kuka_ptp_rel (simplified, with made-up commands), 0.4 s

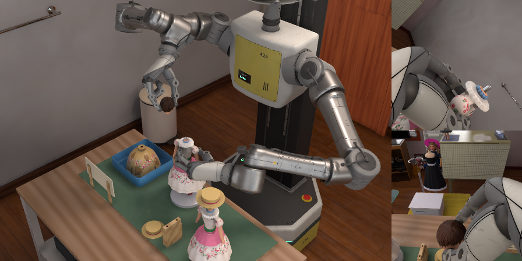R joints 102 42 -58 89 -110 78 -81, 651 79 395, 16 55 -82, 96 -27 0, 21, tips 14 23 134, 17 73 135, 7 48 68, -11 46 60. L joints 38 62 -32 112 131 -28 32, 607 119 213, -29 -95 -7, -96 29 0, 26, tips 15 -28 134, 26 -71 135, 6 -70 135, -11 -47 60. Torso joints 519. Base. Camera 1463 1016 1239, -56 -56 -61, -70 71 -1

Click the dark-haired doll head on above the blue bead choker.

R: PTP_REL {A1 3.88, A2 -5.67, A3 -3.84, A4 6.70, A5 -5.36, A6 11.95, A7 22.63}
R: GRIP(6.2)
L: PTP_REL {A1 -0.16, A2 -0.34, A3 -0.04, A4 -0.34, A5 -0.10, A6 -0.18, A7 -0.32}
L: GRIP(11.8)
SET_torso({t1 1.9})
